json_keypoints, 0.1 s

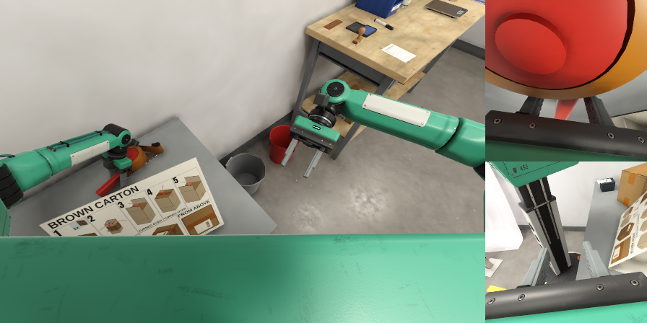R 378 -135 343, -79 50 -36, 53 85 0, 50. L 511 515 20, -43 29 -86, -56 -83 1, 56. Base. Head 0 58. Camera 124 0 787, 52 0 -85, -1 -100 0
{"right": {"points": [473.1, -194.6, 386.1, 359.7, -164.5, 342.8, 397.2, -105.0, 342.9]}, "left": {"points": [562.9, 480.8, 122.9, 489.8, 484.0, 20.4, 532.5, 546.7, 20.0]}, "base": [0.0, 0.0, 0.000], "head": [-0.008, 1.017]}

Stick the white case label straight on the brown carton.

{"right": {"points": [473.6, -194.9, 385.2, 360.2, -164.9, 342.0, 397.7, -105.4, 342.2]}, "left": {"points": [562.9, 481.1, 125.8, 489.9, 484.3, 23.4, 532.5, 547.0, 23.0]}}
